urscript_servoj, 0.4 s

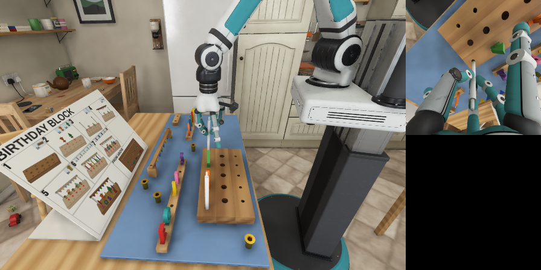R joints -31 25 117 0 39 18, 462 241 133, 0 0 -100, 97 23 0, 6, tips 0 -11 147, 101 -33 139, 6 9 147, -7 9 147, -98 -31 142. Torso joints 766. Base. Camera 311 825 473, 25 -83 -51, -96 -27 -2
servoj([-0.5403, 0.4317, 2.0336, -0.0071, 0.6747, 0.3152])
rq_move(245)
set_thumb([0.000, -0.011, 0.147])
set_index([0.101, -0.033, 0.139])
set_middle([0.006, 0.009, 0.147])
set_ring([-0.007, 0.009, 0.147])
set_little([-0.098, -0.031, 0.142])
set_torso([0.766])
set_base([0.000, 0.000, 0.0000])

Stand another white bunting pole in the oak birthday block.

servoj([-0.5406, 0.4354, 2.0351, -0.0046, 0.6684, 0.3133])
rq_move(255)
set_thumb([0.000, -0.005, 0.143])
set_middle([0.004, 0.005, 0.144])
set_ring([-0.004, 0.005, 0.144])
set_little([-0.101, -0.032, 0.140])
set_base([0.000, 0.000, 0.0001])
